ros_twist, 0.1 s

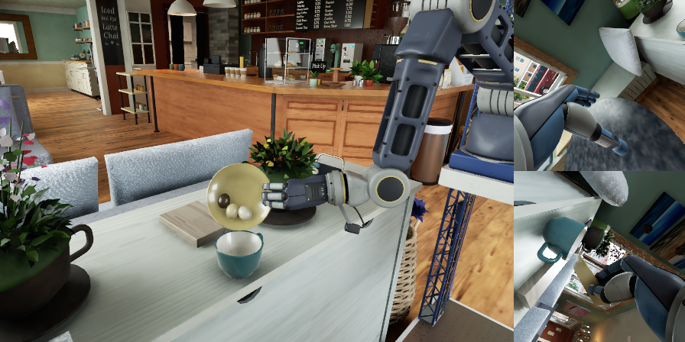R 750 -382 134, 9 -95 -31, 98 4 17, 0, tips 13 35 104, 17 47 105, 4 43 105, -11 44 103. L 599 87 380, 0 0 -100, -100 0 0, 81, tips 13 10 103, 18 -89 104, 3 -89 105, -11 -90 102. Camera 1159 29 408, -63 -69 -35, -74 67 2

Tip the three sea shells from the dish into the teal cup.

right_twist: {linear: {x: 0.027, y: 0.021, z: 0.016}, angular: {x: -0.39, y: 0.31, z: 0.01}}
right_gripper: {position: 0.000}
right_thumb: {thumb_x: 0.000, thumb_y: 0.000, thumb_z: 0.000}
right_index: {index_x: 0.000, index_y: 0.000, index_z: 0.000}
right_middle: {middle_x: 0.000, middle_y: 0.000, middle_z: 0.000}
right_ring: {ring_x: 0.000, ring_y: 0.000, ring_z: 0.000}
left_twist: {linear: {x: 0.000, y: 0.000, z: 0.000}, angular: {x: 0.00, y: 0.00, z: 0.00}}
left_gripper: {position: 0.081}
left_thumb: {thumb_x: 0.000, thumb_y: 0.000, thumb_z: 0.000}
left_index: {index_x: 0.000, index_y: 0.000, index_z: 0.000}
left_middle: {middle_x: 0.000, middle_y: 0.000, middle_z: 0.000}
left_ring: {ring_x: 0.000, ring_y: 0.000, ring_z: 0.000}
